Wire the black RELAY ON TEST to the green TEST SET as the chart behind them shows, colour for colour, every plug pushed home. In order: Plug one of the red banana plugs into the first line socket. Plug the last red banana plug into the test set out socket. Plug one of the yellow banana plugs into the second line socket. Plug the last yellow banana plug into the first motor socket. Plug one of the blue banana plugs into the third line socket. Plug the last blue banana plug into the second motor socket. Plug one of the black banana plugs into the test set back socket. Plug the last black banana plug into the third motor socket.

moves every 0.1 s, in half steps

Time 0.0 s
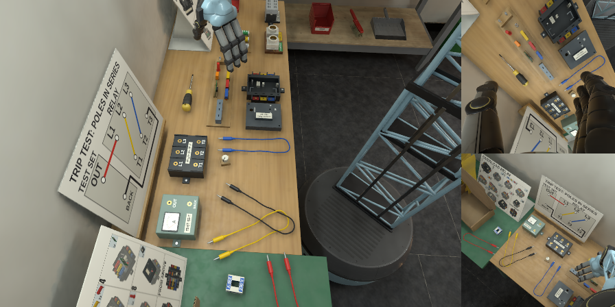C558 R490652443501600500572500430152t500408676i530590678m500590678r470590678e562492447

hold
Ri500503499r500503499
Ri500513494r500513494
Ri500520490r500520490
Ri500528483r500528483
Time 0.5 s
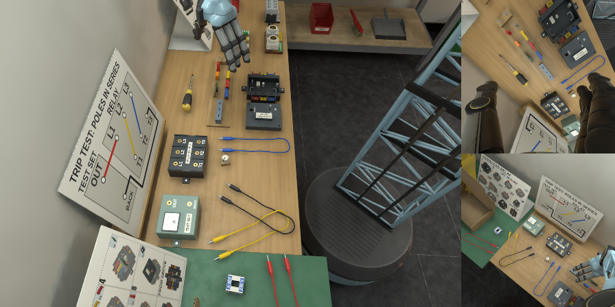C558 R490652443501600500572500430152t500408676i530606671m500590678r470606671e562492447

Ri500522485r500522485
Ri500512491r500512491
Ri500506495r500506495
Ri500503497r500503497
hold
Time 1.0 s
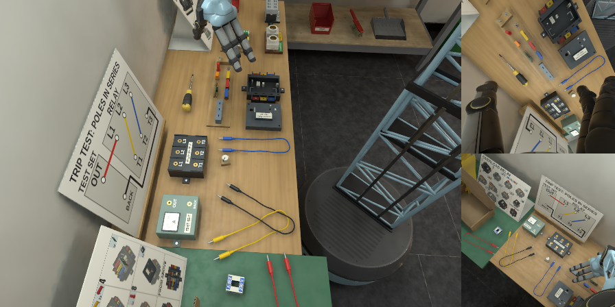C558 R490652443501600500572500430152t500407676i530622659m500590678r470622659e562492447

R503502491497504501500t500504500i500502498m500497500r500502498
R510506478490512503500t500507500m500493500
R518510460484524505500t500510500m500490500
R523514444477534507500t500510500m500490500
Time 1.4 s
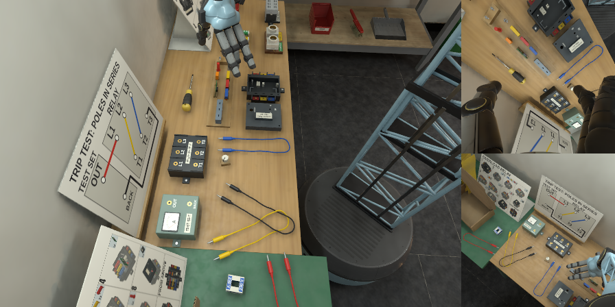C558 R493654437498600492563496423142t500416676i530622660m500581679r470622660e563492449

R530520424472544507500t500510499m500490499
R538526407466554506500t500508499m500490499
R542528396463562502500t500507500m500490500
R545530391464566500500t500506500m500490500
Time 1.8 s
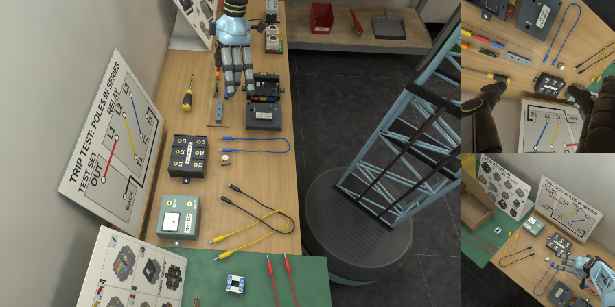C558 R500659417488596474529478407120t500425676i530622660m500569678r470622660e567494454

R545530386467566497500t500507500m500489500
R546532383468568494500t500508500m500488500
R548532377472568490500t500508500m500488500
R549534375475566487500t500508500m500488500
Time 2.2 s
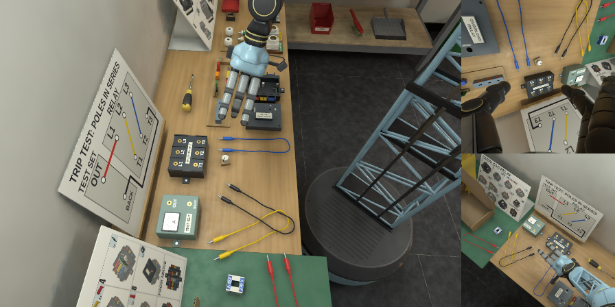C558 R509665393477590464481459411097t500434676i530622660m500554678r470622660e565499454

R548532371482562483500t500508499m500488497
R549534369487558481500t500509500m500489492
R545530374496552482500t500509500m500489488e425514398
R542528390502542482500t500510500m500490485
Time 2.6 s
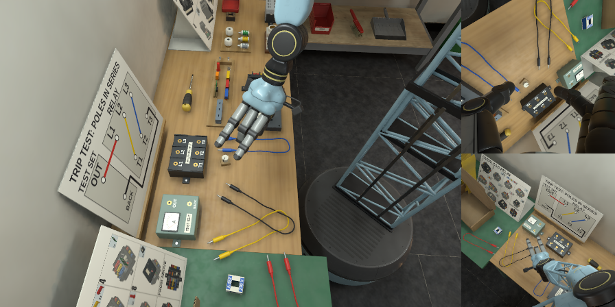C558 R518672368475591468443459429073t500443676i530622660m500539668r470622660e552503439

R537524398508534484500t500510500m500490490
R535524398511530487500t500510496m500490494e438510371
R535524396515528488500t500510491m500490499e449522383
R539524397516528489500t500511486m500494499e455534390
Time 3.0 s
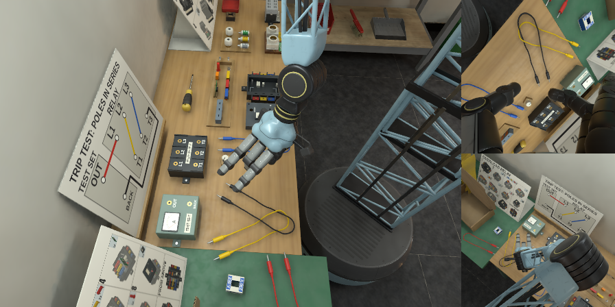C558 R525677348478595480425470441047t500456671i530622660m500527660r470622660e539506415

R538524393522526493500t500510485m500495500e458546388
R537526390525524496500t500510490m500496500e463566405
R538528393526522498500t500508495e468576402
R536526398525522500500t500507499e473564373
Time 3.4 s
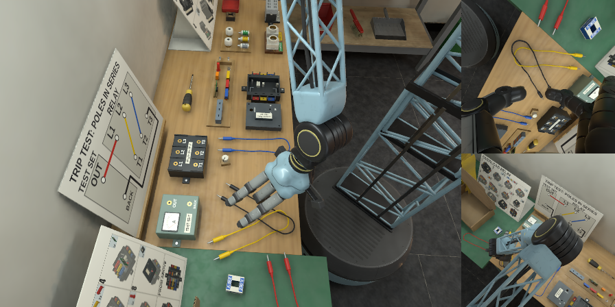C558 R533682327479598500414482452031t500468657i530622659m500522660r470622659e532518395

R534526400525522502500t500506500e481554350
R533528397525522506500t500506501e491552341
R533532401525522508500t500501500m500499499e501564346
R533536408524524510500t500503499i500501499m500494498r500501499e510570351
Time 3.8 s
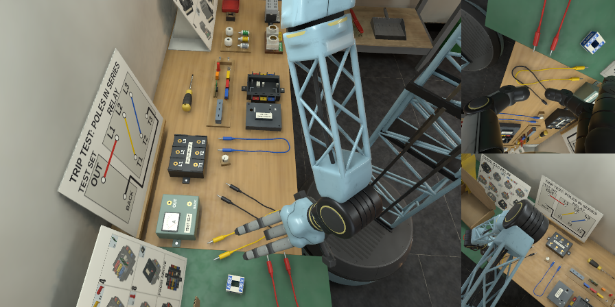C558 R540689307477595520408486464026t500473658i530622659m500522660r470622659e529530364

R529540415522526510500t500501500i500503497m500499500r500503497
R525546426520526509500t500501500m500499500
R520548439516524510500t500503500i500505496m500503501r500505496
R516542453512518508500
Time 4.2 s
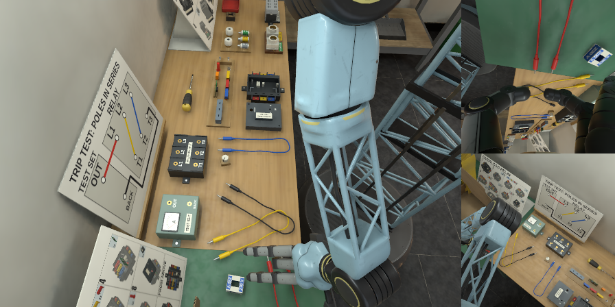C558 R545698294477590537404484479022t500475658i530623658m500520660r470623658e534545339

R512532466509514505500t500502500i500503497r500503497
R506518481
hold
hold
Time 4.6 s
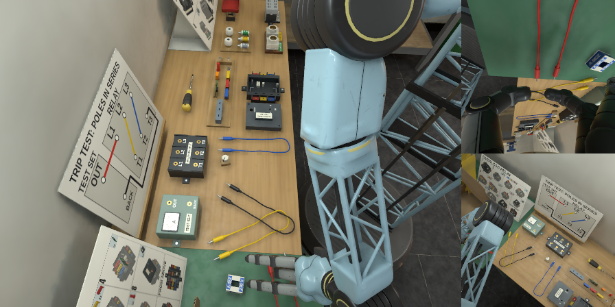C558 R547701290477588541403483483022t500476658i530625657m500522660r470625657e537551332

hold
hold
hold
hold
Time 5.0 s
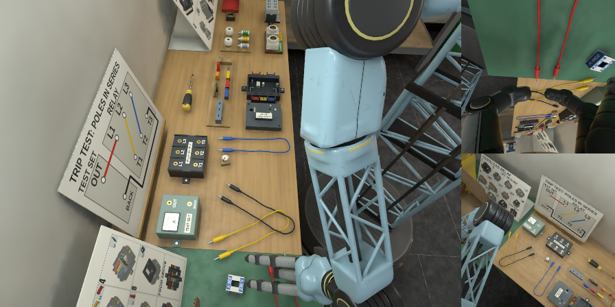C558 R546701290477589540403483483022t500476658i530625656m500522660r470625656e537551332

R496526501e504528501
R492550499
R494560500
R494550498499498502500
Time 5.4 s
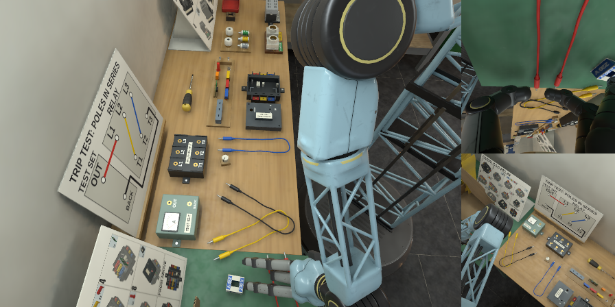C558 R545710290477588541403483483022t500476658i530625656m500522660r470625656e539558331

R500540500
R500530500
R500516500
hold
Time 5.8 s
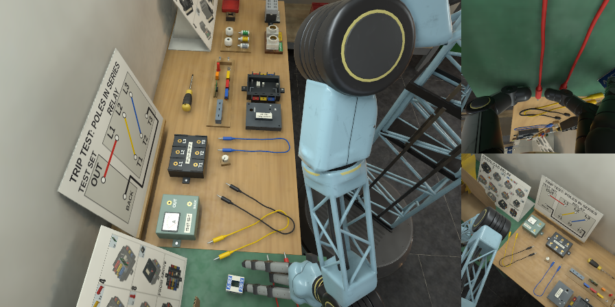C558 R545715290477588540403483482022t500476658i530625656m500522660r470625656e540562330

hold
hold
R499504502
R500506500
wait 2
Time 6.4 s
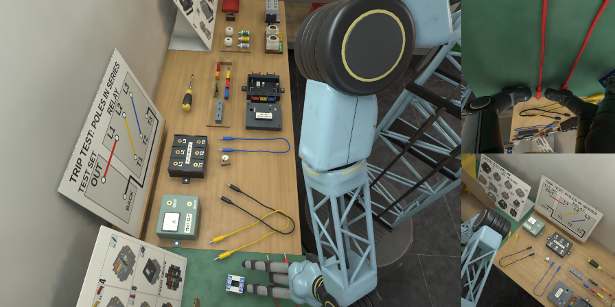C558 R545716290477589540403483482021t500477657i530625656m500522660r470625656e540563330

Rt500502501m500497500
R498502499t500504501m500495500
hold
R497500501t500503501m500495500
R499500502t500503501m500495500
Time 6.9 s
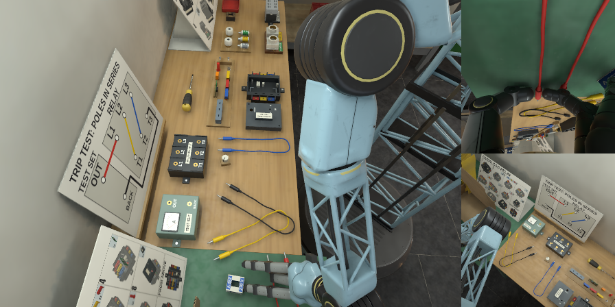C558 R545716290477589540403483482013t500481657i530625656m500517660r470625656e540563330

Rm500495500
Rt500503500m500495500
Rt500504500m500495500
Rt500504500m500499500
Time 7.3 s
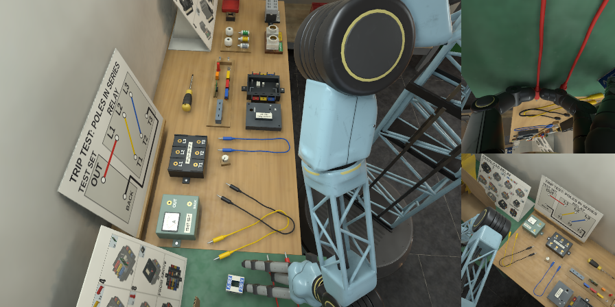C558 R545716290476589540403482482005t500483658i530625656m500512660r470625656e540562330

Rt500500499i500499501m500498498r500499501
Rt500502498i500495504m500493496r500495504
Rt500507495i500493506m500485491r500493506
Rt500513492i500493506m500477485r500493506
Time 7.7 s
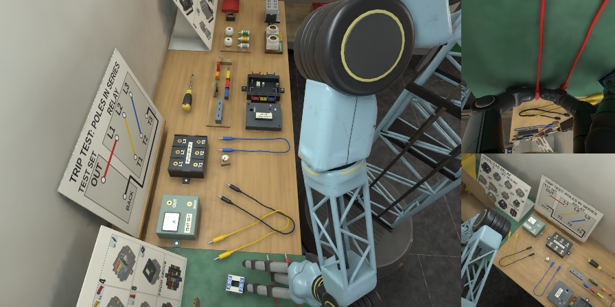C558 R545716290476588540403482482005t500483658i530621660m500512660r470621660e540563330

Rt500515491i500492506m500475483r500492506
Rt500513492i500492506m500478486r500492506
Rt500510494i500492506m500483490r500492506
Rt500511493i500492505m500481488r500492505
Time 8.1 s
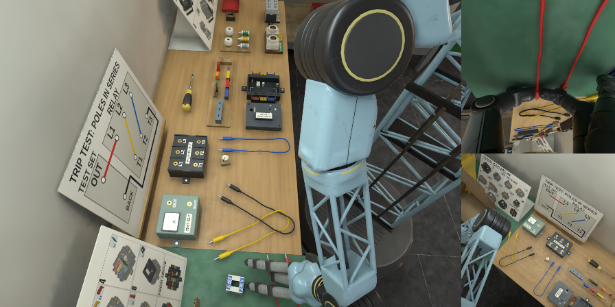C558 R545716290476589540403482482005t500483658i530612667m500512660r470612667e540562330

Rt500513492i500492505m500479486r500492505
Rt500512493i500492505m500479487r500492505
Rt500509495i500492505m500484491r500492505
R500498500i500492504r500492504
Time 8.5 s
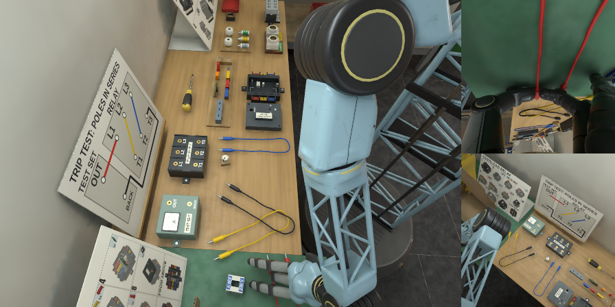C558 R545716290476588540403482482005t500483658i530603672m500512660r470603673e540562330

R500496500t500511494i500495503m500482489r500495502
R500488500t500512493i500496502m500480487
R502476501t500514492i500496502m500478485r500497501
R499450502t500511494m500482489r500495502e486466516
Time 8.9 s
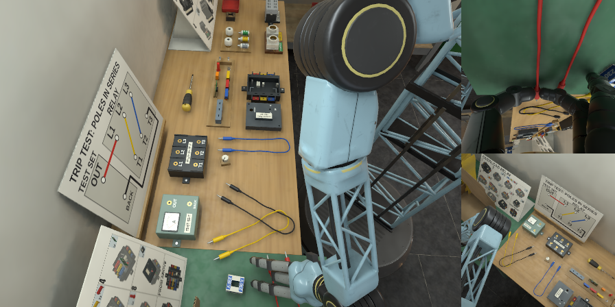C558 R545713290476588540403482482005t500483658i530598675m500512661r470597675e540560330

R497426503t500507495i500497501m500487492r500495502e481442519
R490396511499502502500t500508495m500486491r500498501e478416528
R485374520499502504500t500510494i500498500m500483490e476394538
R476360532497504509500t500512493m500481488r500501499
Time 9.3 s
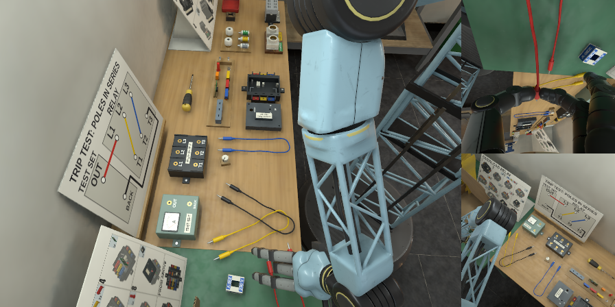C558 R543693292475588539404480483005t500483658i530595676m500512661r470593677e535544336

R473358544495508515500t500513492m500479486
R469354553493514521500t500515491m500476484e491368558
R471354556492520525500t500516490m500474482r500501500e499372565
R481354551490532530500e508380558
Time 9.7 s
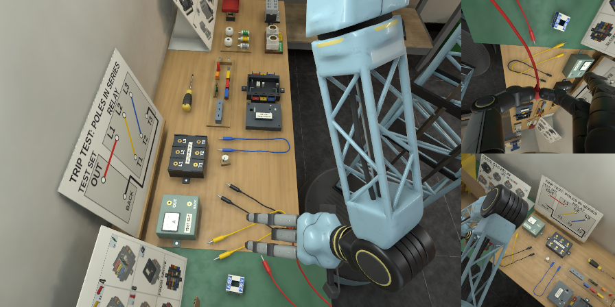C558 R537664302466587536406466492005t500483658i530594676m500511661r470594676e533517348

R495354540487542532500e516386546
R509354524485550533500e523390533
R517356512483556532500e528396524
R522354499481558532500e535400516
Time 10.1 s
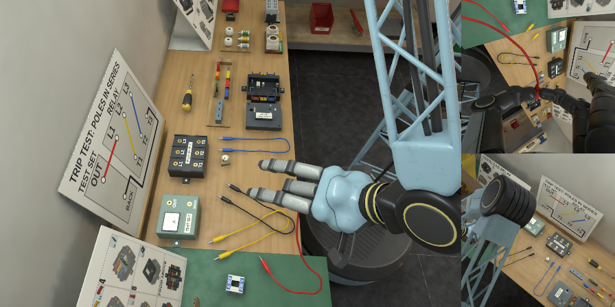C558 R538634308459583538420447527005t500483658i530594676m500511661r470594676e537494357

R525354487476558532500e540398512
R526354479475558531500e547398510
R525356477473560531500e551400511
R522364478471562530500e554408514
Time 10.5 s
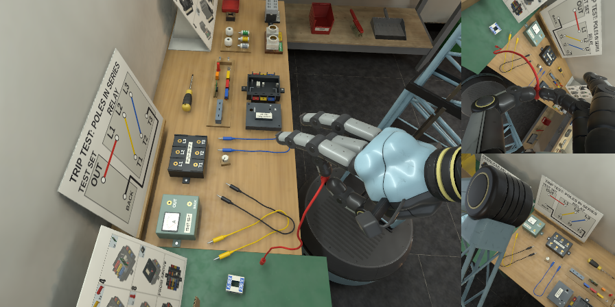C558 R543604305457581540452441565005t500483658i530594676m500511661r470594676e547473361

R519378481471564530500e552418515
R515408488470566526500
R510438495471570524500
R503468503472574520500
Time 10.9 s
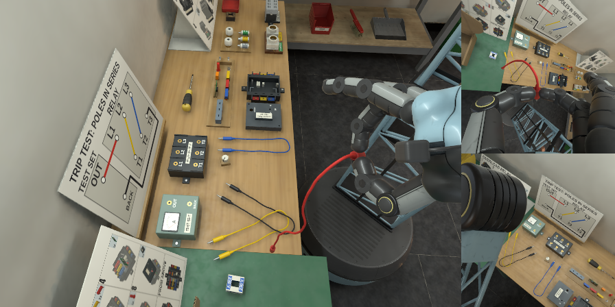C558 R547584303460581542499453588005t500483658i530595676m500511661r470594676e556458364

R499486510473576516500e509488518
R494498523476578515500e501494528
R488500536478580516500e503492535
R482498547480584516500e509486543
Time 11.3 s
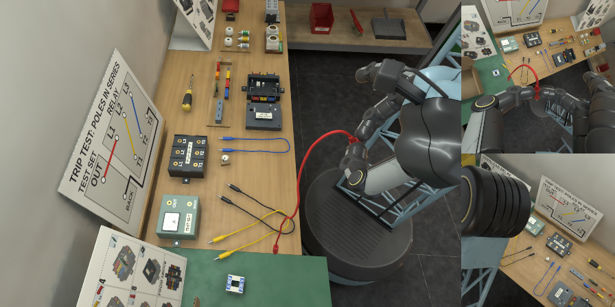C558 R546583307474585546552472581005t500483658i530595676m500511661r470594676e558456369

R476498553480586514500e512486553
R468500563482588515500e514486558
R462500569484588516500e515486562
R458500574487590514500
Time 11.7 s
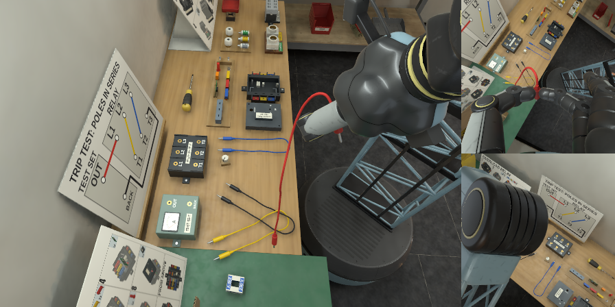C558 R540583319493589545593489536005t500483658i530595676m500511661r470594676e561453381

R455506578489592513500
R453522581492592512500
R452538581492590510500e497514558
R458560574493582508500e485532558
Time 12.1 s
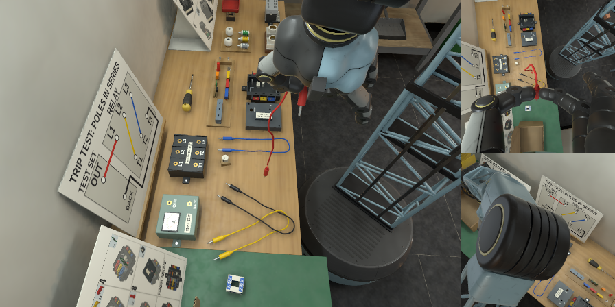C558 R531587335513592536596498471005t500483658i530595676m500511661r470594676e562452393

R464578568496570507500e474544550
R471590556499550502500
R473592542503532499500
R476590528506508494500
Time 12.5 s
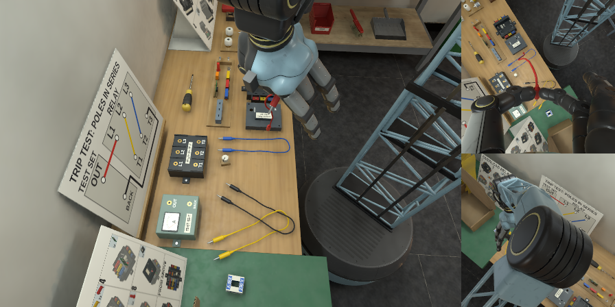C558 R525604347524593528577499436005t500483658i530595676m500511661r470594676e555463400

R476588515510488489500
R472586507514474484500e437592462
R466586506516468484500e438598452
R455586508517464487500
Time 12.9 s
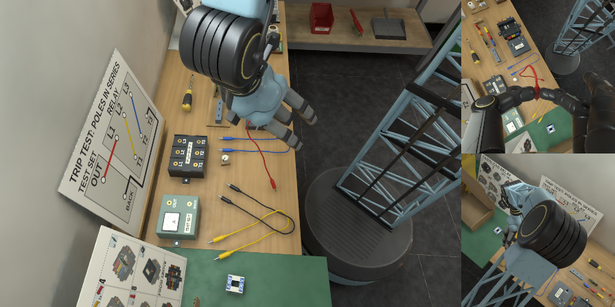C558 R519622350529587539584496447005t500483658i530595676m500511661r470594676e543482394

R446586509516462491500
R437586512517460493500
R427586515518460496500
R414586517519460500500
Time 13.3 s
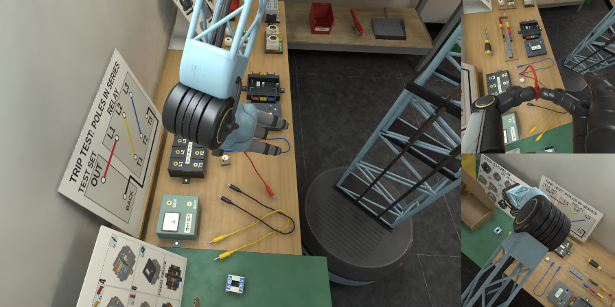C558 R506640353523580556595494469005t500483659i530595676m500511661r470594676e534500381

R406584521518462502500
R404584522520464503500e482596441
R403584524520466505500
R408586524521466505500
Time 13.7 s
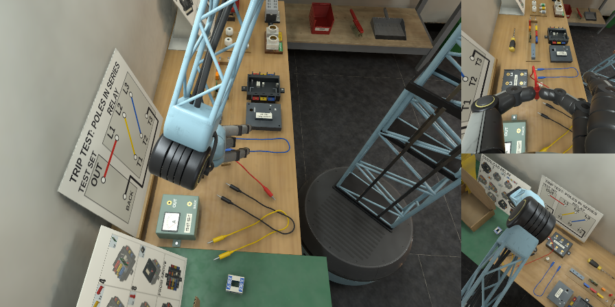C558 R487658358509571570600496491005t500483659i530595676m500511661r470594676e530521369

R414586524523466506500
R425586523523466506500
R433584524523466506500
R442578522523468506500
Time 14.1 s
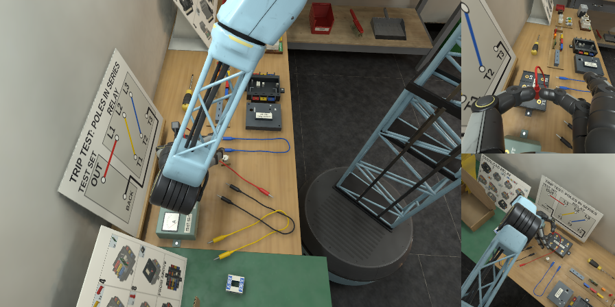C558 R470675364491559580599498512005t500483659i530595676m500511661r470594676e530543356

R449570519523472508500
R457556515521478507500
R465544511516482508500
R474532508511486506500
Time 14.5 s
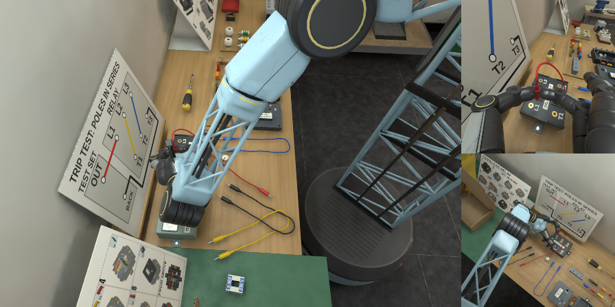C558 R461687368478547585597499526005t500483659i530595676m500511661r470594676e535563349

R484524505507490504500
R491516501
R496510499t500513491i500498501m500479485r500499500
R498504499t500510494i500496502m500484489r500496502
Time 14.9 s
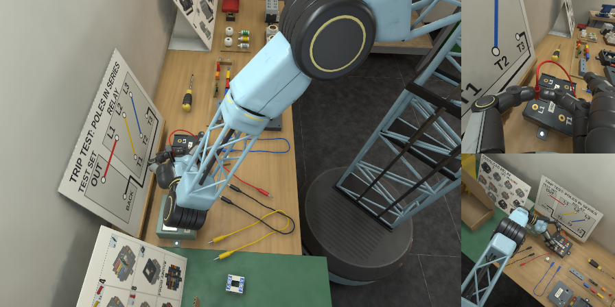C558 R458691369473544586595500530005t500483658i530594676m500511661r470594677e537569347

Rt500507496m500487492r500497501
Ri500499501r500499500
Rt500508495i500502499r500502499
hold
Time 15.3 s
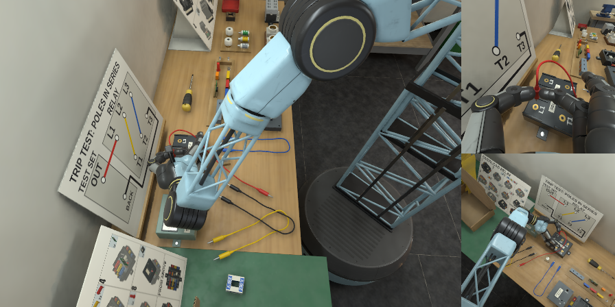C558 R458692369473544586595500530005t500483659i530592677m500511661r470592677e537569347

hold
hold
Ri500510495r500511495
Ri500515492r500515492
Ri500515492r500515492
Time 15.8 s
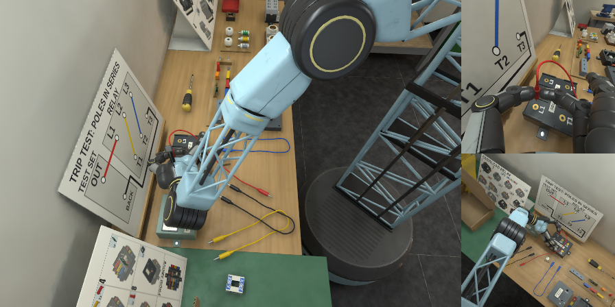C558 R458692369473544586595500530005t500483659i530601673m500511661r470602673e537569347

Ri500515491r500515491
Ri500514490r500514490
Ri500513490r500514489
Ri500510492r500511491
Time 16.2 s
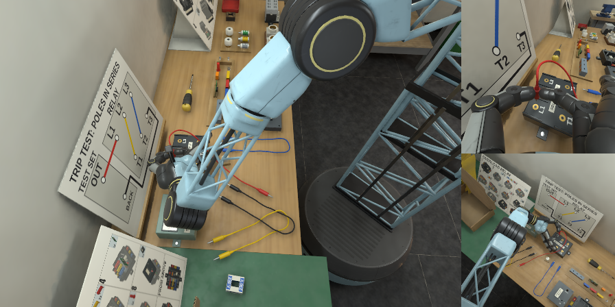C558 R458692369473544586595500530005t500483659i530618662m500511661r470619662e537569347

hold
hold
R501504496496500501500t500504498i500500501m500495497r500498502
R503510492491500501500t500507497i500495505m500490495r500494505
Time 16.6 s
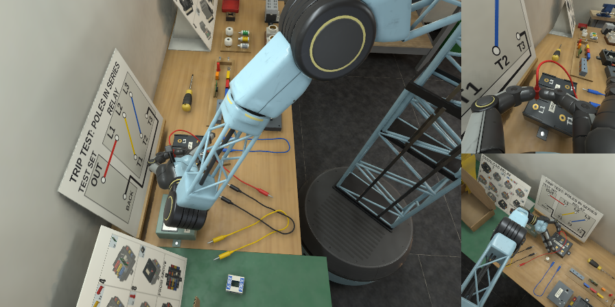C558 R458692369473545585595500530005t500483659i530624657m500511661r470626656e536569347

R503512491489500501500t500509495i500493506m500487492r500491508
R503510492492500499500i500493506r500492507
R501510498i500492506m500486492r500492506
R499510502498500499500i500492506r500492506
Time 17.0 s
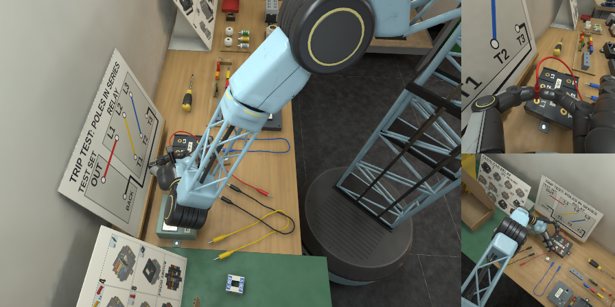C558 R459694367473549583595502530005t500483659i530617664m500511661r470616664e536568348

R501510503i500492506r500493505
R500506500i500492505r500492505
Ri500493504
R501502496r500495503
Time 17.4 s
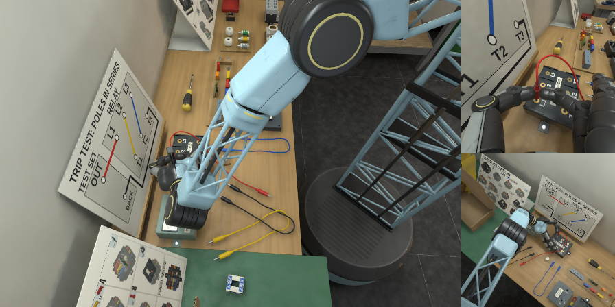C558 R459696367473550583595502530005t500483659i530606671m500511661r470606671e536570348

R501502496i500494503r500494503
R502502494i500494503
R501502496
R500506500i500495502r500495502
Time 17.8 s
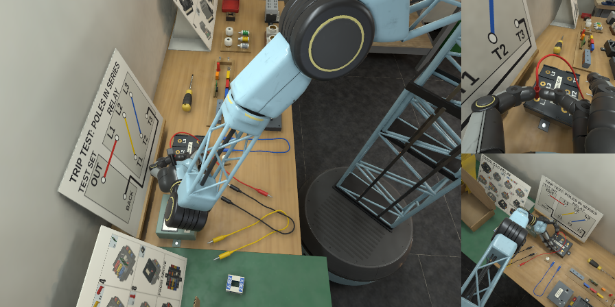C558 R459696366473549583595502530005t500483659i530600674m500511661r470601674e537570348

R499512502i500495502
R502514501t500510494m500485491r500495502
R502514501t500512493m500482489r500494503
Rt500513492m500480487
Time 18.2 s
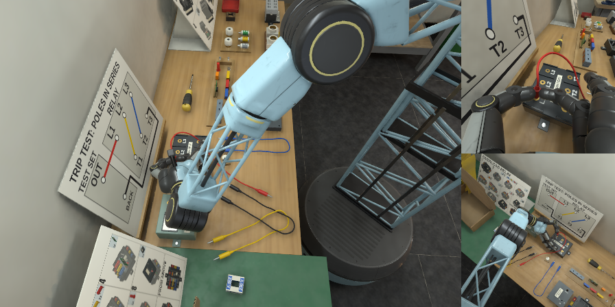C558 R459698367473550583595502530005t500483659i530595676m500511661r470600674e537572348

Rt500515491m500478485
R500502500t500516490m500475483
Rt500518489m500473481
hold
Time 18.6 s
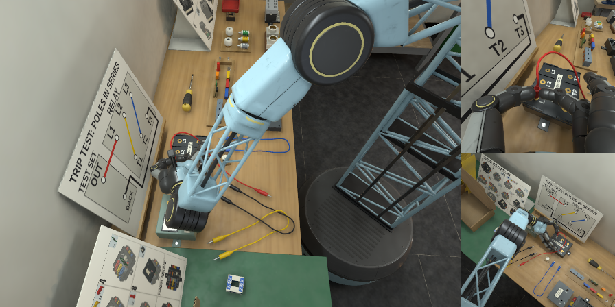C558 R459698367473550583595502530004t500483659i530595676m500511661r470600674e537572348

hold
Rt500509494m500485491r500497501
R499500502t500499500m500499500r500499500
Rm500501500r500500501
Rt500499500r500500501
Rt500499500m500502500r500499501
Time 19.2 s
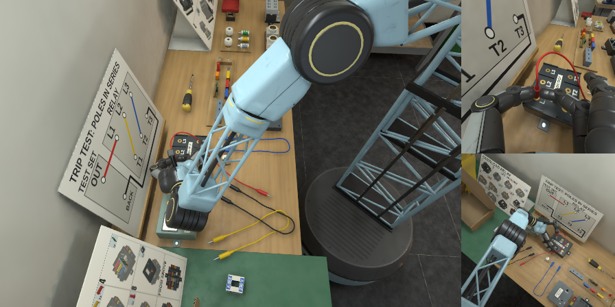C558 R459698367473550583595502530006t500483659i530595676m500512661r470602673e537572348

R500498500t500498500m500502500
R498494499t500495500m500504500
R497490501m500503500r500500499
R497488503t500498500
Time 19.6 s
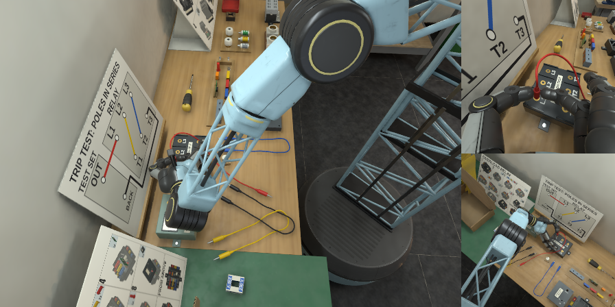C558 R459697367473550583595502530012t500479659i530595676m500515661r470602673e537571348

R496488507r500498500
R496492507t500502500r500498501
R496496507
Rt500502500i500507497m500501500r500505498
